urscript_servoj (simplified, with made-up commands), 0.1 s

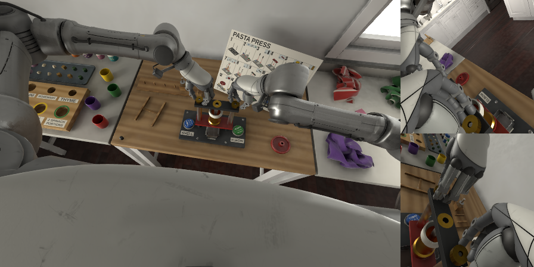R joints 42 50 -66 134 31 -66 44, 498 -80 1050, 1 0 -100, 70 72 1, 21, tips 15 28 134, 26 74 136, 6 57 130, -11 43 71. L joints 64 54 -77 121 92 -47 -32, 496 67 1047, 1 0 -100, 23 97 0, 24, tips 15 -30 134, 26 -72 135, 7 -67 136, -11 -43 69. Torso joints 906. Base. Head 9 66. Camera 118 5 1581, 40 6 -91, 15 -99 0
right: servoj([0.7275, 0.8813, -1.1534, 2.3388, 0.5486, -1.1549, 0.7738])
right: rq_move(204)
right: set_thumb([0.015, 0.028, 0.134])
right: set_index([0.026, 0.074, 0.136])
right: set_middle([0.006, 0.057, 0.130])
right: set_ring([-0.011, 0.043, 0.071])
left: servoj([1.1181, 0.9452, -1.3476, 2.1104, 1.6012, -0.8227, -0.5580])
left: rq_move(196)
left: set_thumb([0.015, -0.030, 0.134])
left: set_index([0.026, -0.072, 0.135])
left: set_middle([0.007, -0.067, 0.136])
left: set_ring([-0.011, -0.043, 0.069])
set_torso([0.906])
set_base([0.000, 0.000, 0.0000])
set_head([0.1510, 1.1491])

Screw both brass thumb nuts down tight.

right: servoj([0.7273, 0.8696, -1.1596, 2.3361, 0.5491, -1.1556, 0.7766])
right: rq_move(227)
right: set_thumb([0.016, 0.044, 0.130])
right: set_index([0.024, 0.066, 0.133])
right: set_middle([0.007, 0.062, 0.133])
right: set_ring([-0.011, 0.043, 0.070])
left: servoj([1.1171, 0.9469, -1.3465, 2.1092, 1.6074, -0.8244, -0.5652])
left: rq_move(203)
left: set_thumb([0.015, -0.029, 0.134])
left: set_index([0.026, -0.067, 0.135])
left: set_middle([0.007, -0.068, 0.135])
left: set_ring([-0.011, -0.043, 0.071])
set_base([0.000, 0.000, -0.0001])
